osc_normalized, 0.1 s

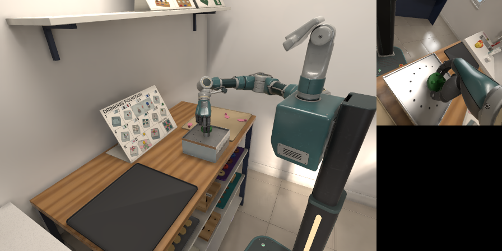R 480 19 1015, 0 0 -100, -60 80 0, 53, tips 15 12 124, 24 80 125, 6 81 125, -10 40 65, -21 39 58. Base. Camera -127 785 1565, 61 -63 -48, -73 -68 -3

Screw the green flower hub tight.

[-0.002, -0.002, -0.001, 0.006, 0.004, -0.297, 0.22, -0.001, 0.010, 0.000, -0.005, -0.017, -0.006, 0.000, -0.016, -0.003, 0.000, 0.000, -0.008, 0.000, 0.000, -0.007, 0.000, 0.000, 0.000]
